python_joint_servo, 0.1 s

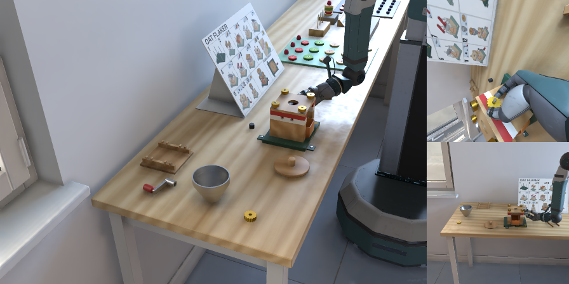R joints 37 78 105 -76 151, 534 -358 86, 90 -33 28, 7 -53 -84, 14, tips 14 27 124, 15 66 126, 7 45 64. Torso joints 756. Base. Camera 1891 81 849, -73 -41 -54, -46 89 -5
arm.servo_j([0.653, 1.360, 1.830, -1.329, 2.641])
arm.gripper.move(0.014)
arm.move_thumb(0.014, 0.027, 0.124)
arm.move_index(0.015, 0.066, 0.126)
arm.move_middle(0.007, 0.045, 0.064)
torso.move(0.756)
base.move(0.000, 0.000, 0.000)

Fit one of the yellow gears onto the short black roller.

arm.servo_j([0.654, 1.359, 1.831, -1.330, 2.640])
arm.gripper.move(0.000)
arm.move_thumb(0.016, 0.034, 0.123)
arm.move_index(0.016, 0.059, 0.124)
arm.move_middle(0.007, 0.045, 0.063)
